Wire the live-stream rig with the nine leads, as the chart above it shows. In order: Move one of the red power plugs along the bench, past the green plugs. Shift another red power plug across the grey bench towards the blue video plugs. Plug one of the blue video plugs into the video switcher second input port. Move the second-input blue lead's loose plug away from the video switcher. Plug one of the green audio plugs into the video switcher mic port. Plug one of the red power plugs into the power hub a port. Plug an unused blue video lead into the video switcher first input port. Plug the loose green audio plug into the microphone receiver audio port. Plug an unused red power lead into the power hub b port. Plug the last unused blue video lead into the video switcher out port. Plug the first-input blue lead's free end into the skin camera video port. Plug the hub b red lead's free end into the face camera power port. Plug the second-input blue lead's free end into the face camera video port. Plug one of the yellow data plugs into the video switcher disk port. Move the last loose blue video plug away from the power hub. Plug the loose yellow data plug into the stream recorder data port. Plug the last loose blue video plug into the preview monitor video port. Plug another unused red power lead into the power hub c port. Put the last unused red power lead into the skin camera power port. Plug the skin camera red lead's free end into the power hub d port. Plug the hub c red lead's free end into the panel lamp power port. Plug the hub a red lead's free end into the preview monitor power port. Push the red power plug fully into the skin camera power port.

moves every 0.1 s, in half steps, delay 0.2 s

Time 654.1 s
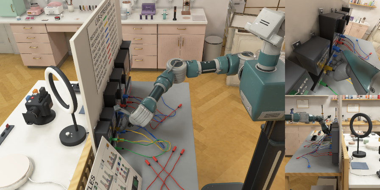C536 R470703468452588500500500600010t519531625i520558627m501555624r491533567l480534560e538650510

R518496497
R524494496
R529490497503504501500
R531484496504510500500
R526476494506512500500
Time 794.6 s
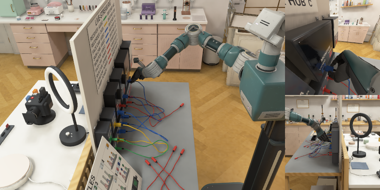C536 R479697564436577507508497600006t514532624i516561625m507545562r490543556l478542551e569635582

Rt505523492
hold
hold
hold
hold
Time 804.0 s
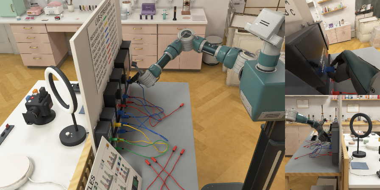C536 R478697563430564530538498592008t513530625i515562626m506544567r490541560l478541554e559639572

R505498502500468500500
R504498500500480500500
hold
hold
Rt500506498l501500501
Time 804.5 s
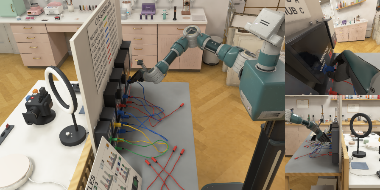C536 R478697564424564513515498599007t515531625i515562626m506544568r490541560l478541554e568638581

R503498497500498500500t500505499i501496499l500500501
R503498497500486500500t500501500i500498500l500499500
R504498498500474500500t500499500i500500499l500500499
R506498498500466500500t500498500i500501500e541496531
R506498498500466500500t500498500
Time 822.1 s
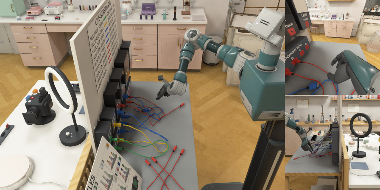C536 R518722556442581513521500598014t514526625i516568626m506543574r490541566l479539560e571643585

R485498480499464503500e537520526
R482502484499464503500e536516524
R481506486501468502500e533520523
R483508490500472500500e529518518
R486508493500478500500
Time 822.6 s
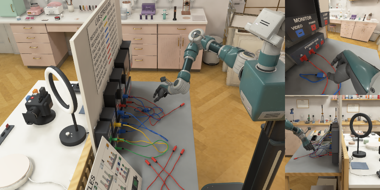C536 R513722550440580495491500600014t515526624i515567625m507543574r490541566l479539560e578646590

R492504497501486502500
hold
R501500497500498500500
hold
hold
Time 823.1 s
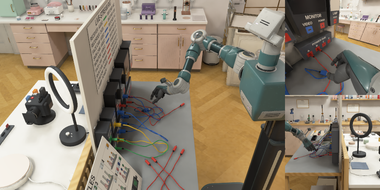C536 R510723549442580485474500597014t515526624i515567625m507543574r490541566l479539560e582648592

R502498495
R501498491 B500499498
R498498484 B500497496
R497498477500498500500 B501495493
R497500471500496500500 B501493492
R494500466500496500500 B501491490
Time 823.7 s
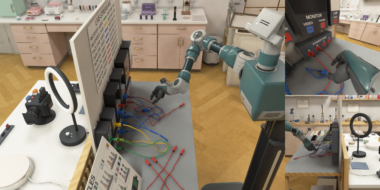C536 R510723548442580485474500597014t515526624i515567625m507543574r490541566l479539560e582648592

R493498457500494500500 B501490488
R493498451500494500500 B502489486
R492498445500494500500 B502488484
R488498440500494500500 B502487483
R489500437500492500500e454498467 B502486482
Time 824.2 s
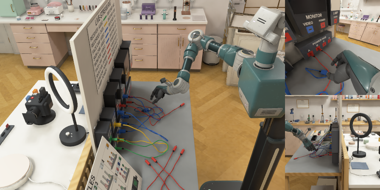C536 R510723548442580485474500597014t515526624i515567625m507543574r490541566l479539560e578649595

R489500433500492500500 B502485481
R489498431500492500500 B502484480
R488498429500492500500 B502484479
R487498427500490500500 B502484479
R486498426501490502500 B502483478
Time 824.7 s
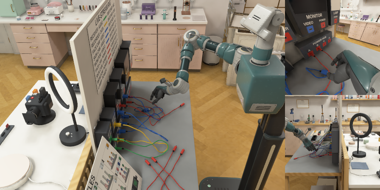C536 R510723548442580485474500597014t515526624i515567625m507543574r490541566l479539560e572650597

R486500426501490502500 B502483478
R487500427498492501500 B502483479
R488498429498492501500e460504456 B502484480
R488498429500492500500e459500454 B502485480
R488498434500492500500 B502485480
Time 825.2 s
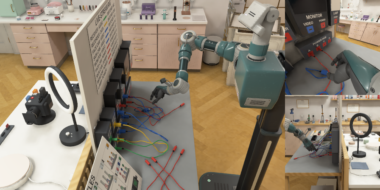C536 R510723548442580485474500597014t515526624i515567625m507543574r490541566l479539560e568652600

R489498437500492500500 B502486481
R491500443500492500500 B502487483
R491500447500494500500 B502488485
R490498450500494500500 B501489486
R493498457 B501490488
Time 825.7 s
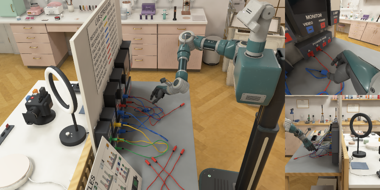C536 R510723548442580484474500597014t515526624i515567625m507543574r490541566l479539560e566654602

R496500465500496500500 B501492489
R496500469500496500500 B501493491
R494500476 B501495493
R498498484500498500500 B501497496
R501498491
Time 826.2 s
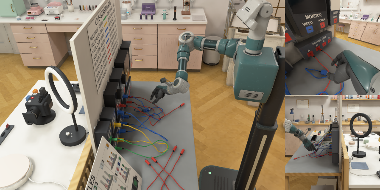C536 R510723548442580484474500597014t515526624i515567625m507543574r490541566l479539560e565655603

hold
hold
hold
hold
R484510492500496500500t500502500i500499500
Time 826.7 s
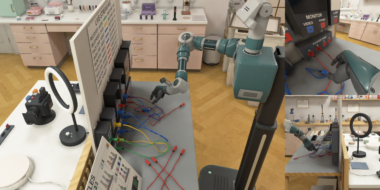C536 R510723548442580484474500597014t515526624i515567625m507543574r490541566l479539560e565655603

R465522484500494500500t500506499i500496500
R457534481500492500500t500501500i500499500
R461538484501492502500t500506499i500496499
R474538489t500498500i500501500
R489534494
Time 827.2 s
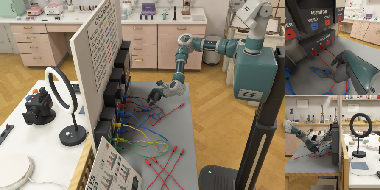C536 R505726546443580482471501596010t515529624i515565625m507543574r490541566l479539560e563657600

R498520496
hold
hold
hold
R501502497
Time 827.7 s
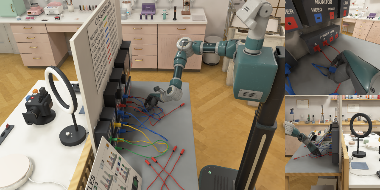C536 R500735544442580481469500595011t515528624i516566625m507543574r490541566l479539560e562662597

R500506500
R500510504
R499510507
R500512504
R500512500
R501508497i499500500
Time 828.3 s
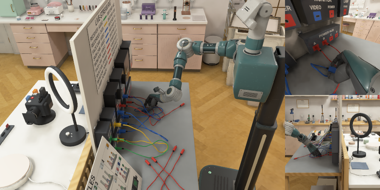C536 R499736545442580481469500595011t515528624i516566625m507543574r490541566l479539560e563662597

hold
hold
hold
Rt499499501
R501502497502500499500t499500501
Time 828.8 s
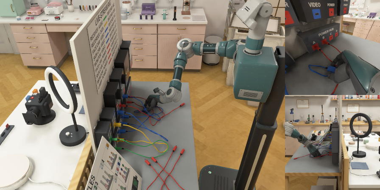C536 R499738546442579481469500595011t516528624i515566625m507543574r490541566l479539560e563663597

Rt499504500i500496500
Rt499505500
Rt499506500
R500504500
Rt500508498i501493499
Rt501517494i503484495m500500497r500500497l500500498
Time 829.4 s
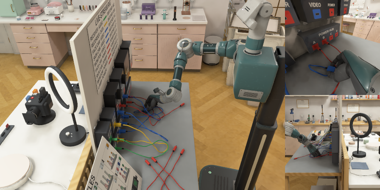C536 R500738545443580481468500595008t516530625i515563625m507543574r490541566l479539560e563663597

Rt502526490i505476491l501500497
Rt501527490i504476490m500500497
Rt501526490m500500497r499500497l501501497
Rm500500497
Rm500500497r500500497l500500498
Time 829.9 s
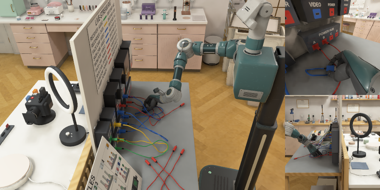C536 R499738545443580481468500595004t516532624i525560626m507543571r491541563l479539557e563663597

Ri493479491m500500497r500501497l500500498
R500500500
R496494500i496477490m500500497r500501497l500501498
R492484497
R489472494
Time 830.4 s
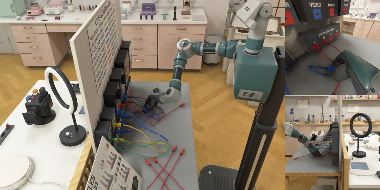C536 R499738545443580481469500595005t515533624i515561626m507543566r490541559l479540554e563663597

R492460497i504475490m500501498r500501498l500501498
R494454502
R498464505
R501484502
hold
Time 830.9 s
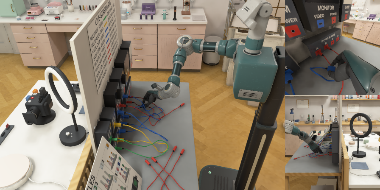C536 R497730546443580481469500595005t514533624i515562626m507544563r490542556l478541551e562659598

hold
hold
hold
hold
R501500497
hold
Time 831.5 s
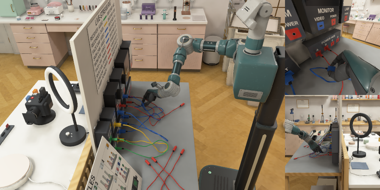C536 R497728546443580481469500595005t514533624i516562626m507544563r490542556l478541551e563657599

hold
R504500509501490497500
R506498519500480496500
R507496532502472495500
R507498538503468492500
R506498541505464491500
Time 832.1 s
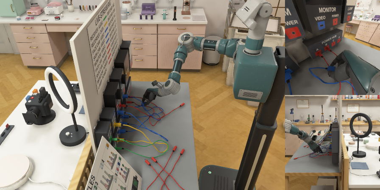C536 R497728549446581476460500592005t514533624i516562626m507544563r490542556l478541551e565656602

R506496541505462491500
R506496541506462493500
R508496540506462493500
R514500540505462496500
R521500541503462497500e562500550
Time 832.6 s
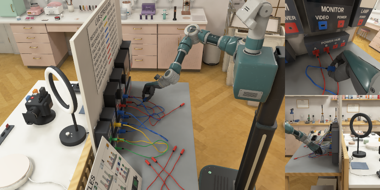C536 R499728559460585466434500575005t514533624i516562626m507544563r490542556l478541551e576649616

R534504540498462501500e578520558
R543504541494462502500e588528556
R549506540493464505500e590526549
R549508540491464504500e581518538
R548508538490462502500e566494529
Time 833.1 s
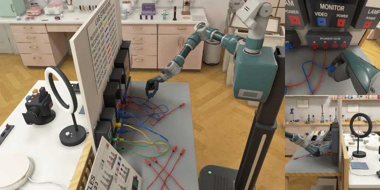C536 R506729570476586455412500548005t514533624i516562626m507544563r490542556l478541551e593649630

R547510535490462502500
R540518529491466504500
R532526524493474503500
R519536514496486500500
R509536505
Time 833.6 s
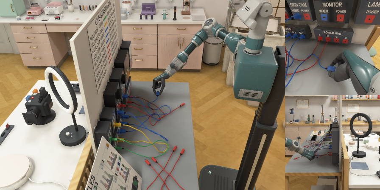C536 R520732580491580441401500515005t514533624i516562626m507544563r490542556l478541551e607646636

R504524498502498499500
hold
hold
Rt502519493i503481493
R503506497t501507498i501493498
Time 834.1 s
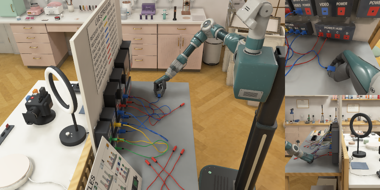C536 R521738582494580440401500510005t515533624i516562626m507544563r490542556l478541551e605647635

Rt500499500i500501500
Rt500499500i500501500
Rt499498500i500501500
Rt499497500i500502500
Rt499494500i500506500m500500502r500499502l500499501
Rt498493500i499507500m500498504r500497503l501498503
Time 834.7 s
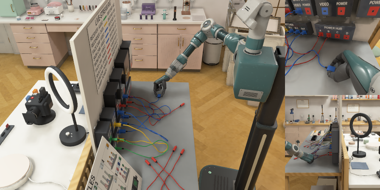C536 R521738582494580440401500510008t516531624i516563626m507544563r490542556l478541551e605647635

Rt498493500m500498507r500499506l501499505
Rt498494501i498505500m500499507r500499504l500499504
Rt498495501m500501506r500500503
Rm500500502r500500502l500500503
R503502497i499503500m500500502
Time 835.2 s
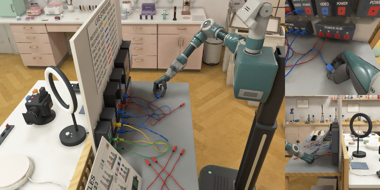C536 R521738582494580440401500510014t516526624i516568625m507542570r490541561l479540555e605647635

R503496497t498498500i499501500m499501502r500500504l501500503
R503488497500502500500t500506499i501495499r500500503
R502476495500512500500t501516496i502485497m500501498r500500499l500500499
R504468494500524500500t502524493i503478494m500500497l500500497
R507466495502532499500t499496501i499503501m500500501r500500501l500500501
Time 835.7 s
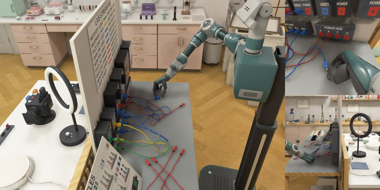C536 R521737582494580440401500511017t515525624i515570625m506543574r491540565l479539559e606647636

R506468500504536498500t499488503m500500502l500500502e564562513
R502474499506540500500l500500502e541552505
R498482496508540499500m500500501e515534500
R495482493508538499500e493526494
R497484493507538497500i500501500e484520494
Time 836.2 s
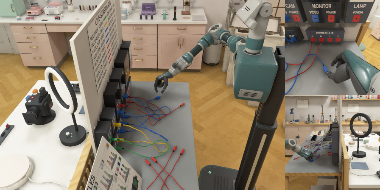C536 R522730582478581446408501539012t515528624i515566625m506544574r491540566l478539559e620658639

R500486494507538497500e475512493
R500486494507538495500
R498488494507538495500
R497488493506540493500
R498488494506540493500
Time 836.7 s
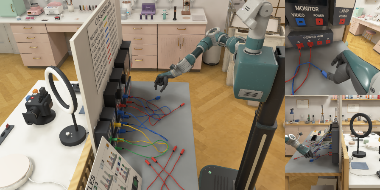C536 R520726581464585462427500568015t515526624i515568625m506544574r491540566l478539559e614663637

R499488492506538493500
R497486493506538493500
R497486493503538492500
R496488495503538492500
R496488495503538492500
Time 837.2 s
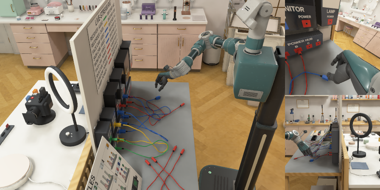C536 R519723581459589480455500590015t515526624i515568625m506544574r491540566l478539559e601666632

R497488493502538490500e446494468
R497486493501538491500e443476467
R495488493501538493500e442464465
R495490493501538493500e447462466
R499494492501538497500e454464467
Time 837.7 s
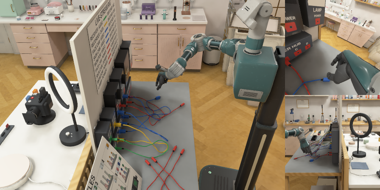C536 R518720581462592495489500599015t515526624i515568625m506544574r491540566l478539559e586665623

R502498490501538502500e458466466
R505502487502538504500e462474466
R507504486502538506500e463476463
R507504486503538507500e465474463
R505504485503538507500e468472464
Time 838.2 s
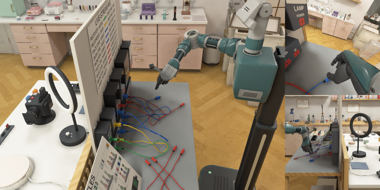C536 R517719580464593508521500598015t515526624i515568625m506544574r491540566l478539559e574656614

R505506485503538507500e469476461
R505506485505538507500e468476459
R505506485505538507500
R506506484504538505500
R505504487504538505500
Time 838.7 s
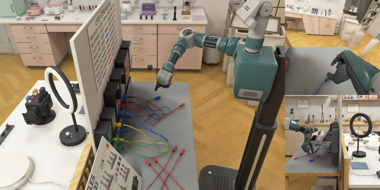C536 R519721577464590525557500582015t515526624i515568625m506544574r491540566l478539559e565649604

R505506487504538505500
R505506485507538506500
R503506486509538505500
R503506486508538503500
R504504488506538504500
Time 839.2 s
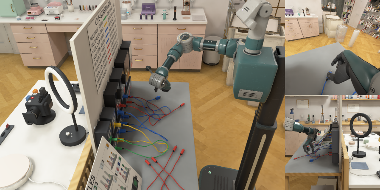C536 R520722574471586541582500557015t515526624i515568625m506544574r491540566l478539559e561655596

R504506488506538504500e474452448
R502506488508536503500
R499502487508536503500
R504508490506534500500
R503504492504530500500
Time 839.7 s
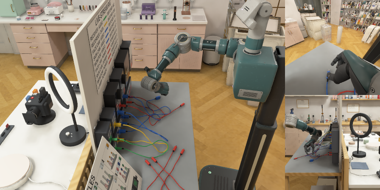C536 R521724573484583554596500528015t515526624i515568625m506544574r491540566l478539559e556649585

R503502492504524500500
R502500495
hold
R503500497500500500500
hold
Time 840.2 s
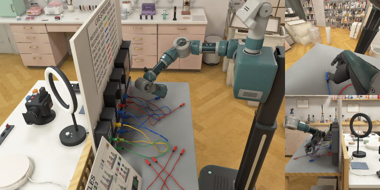C536 R521725571499580560600500501015t515526624i515568625m506544574r491540566l478539559e555654581

hold
Rt500496501i500506501m500500504
Rt500484502i500518502m499502519
Rt500472501i505530501m498523542
Rt500468498i508531498m498552545
Rt500476497m499553530
Ri505509497m502537509
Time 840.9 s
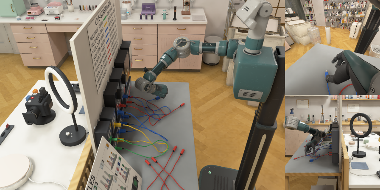C536 R522725571499580560600500501039t515512626i516586628m505546596r491540566l478539559e555654581

Ri502503499m502519500
Rm502510500
R502498499t500502501i500498501m501496500
R504498500494502500500t500508501i500492500m500488500
R507498501483504501500t500513502i500488501
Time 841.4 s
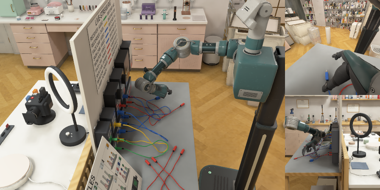C536 R522725571499580560600500501096t515488623i524604625m506604625r491540566l478539559e555654581

R509496505474506500500t500513501i500489500m500489500
R512496508470508500500i500489500m500488500
R515498509466508501500i500490500m500488500e521488550
R514498507464508502500t500503498i500490500m500488500e522480547
R514498507464510502500t500507499i500489500m500488500e527484549
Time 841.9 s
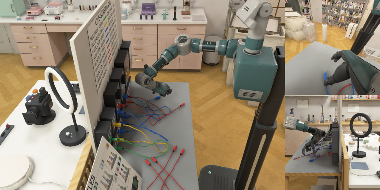C536 R523725571501589546600500497070t515503626i523590626m506588625r491540566l478539559e557653589

R512498508465512504500t500510500i500489500m500488500
R508500508469516504500t500511500i500488500m500490500
R503502507476524504500t500511500i500494500m500495500
R497506503486532504500t500511500i500493500m500497500
R492508501496536502500t500511500
